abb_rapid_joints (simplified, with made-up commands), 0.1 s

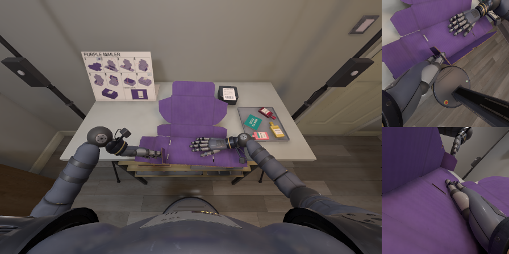R joints 15 30 -35 81 101 -64 -90, 423 -84 239, 0 46 -89, 0 89 46, 30, tips 55 104 74, 28 143 97, 4 154 102, -17 145 97, -39 123 85. L joints -3 39 -6 123 76 -98 33, 283 178 380, -71 -41 -57, -70 40 59, 29, tips 55 -104 74, 25 -143 98, 5 -153 102, -18 -144 98, -40 -123 85. Torso joints 743. Base. Head 0 54. Camera 121 1 919, 58 0 -81, 0 -100 0
T_ROB_R: MoveAbsJ [14.9,30.0,-34.6,80.6,100.8,-63.6,-90.3], v10, fine, tool0;
T_ROB_R: g_MoveTo 29.7;
T_ROB_R: Set_thumb [55.4,103.8,74.4];
T_ROB_R: Set_index [28.1,143.1,96.9];
T_ROB_R: Set_middle [4.1,153.9,101.6];
T_ROB_R: Set_ring [-17.2,145.0,97.3];
T_ROB_R: Set_little [-39.4,122.7,84.8];
T_ROB_L: MoveAbsJ [-3.3,38.9,-6.4,123.2,76.1,-98.4,33.2], v10, fine, tool0;
T_ROB_L: g_MoveTo 29.3;
T_ROB_L: Set_thumb [55.5,-103.7,74.2];
T_ROB_L: Set_index [25.1,-142.7,97.9];
T_ROB_L: Set_middle [4.7,-153.2,102.4];
T_ROB_L: Set_ring [-17.7,-144.5,97.8];
T_ROB_L: Set_little [-40.2,-122.7,84.7];
Set_torso [743.0];
Set_base [0.0,0.0,0.0];
Set_head [0.0,54.5];

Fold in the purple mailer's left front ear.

T_ROB_R: MoveAbsJ [14.8,29.8,-35.3,79.7,99.5,-63.1,-90.9], v100, fine, tool0;
T_ROB_R: g_MoveTo 27.6;
T_ROB_R: Set_thumb [56.2,102.9,75.5];
T_ROB_R: Set_index [30.1,138.1,101.9];
T_ROB_R: Set_middle [3.0,151.6,104.2];
T_ROB_R: Set_ring [-18.1,142.2,99.8];
T_ROB_R: Set_little [-39.5,122.6,84.9];
T_ROB_L: MoveAbsJ [-0.5,38.9,-12.5,126.8,74.7,-96.1,39.5], v300, fine, tool0;
T_ROB_L: g_MoveTo 29.9;
T_ROB_L: Set_thumb [54.9,-103.7,74.4];
T_ROB_L: Set_index [26.8,-143.7,96.7];
T_ROB_L: Set_middle [4.7,-153.3,102.2];
T_ROB_L: Set_ring [-18.1,-144.7,97.7];
Set_torso [741.6];
Set_head [-0.1,54.4];
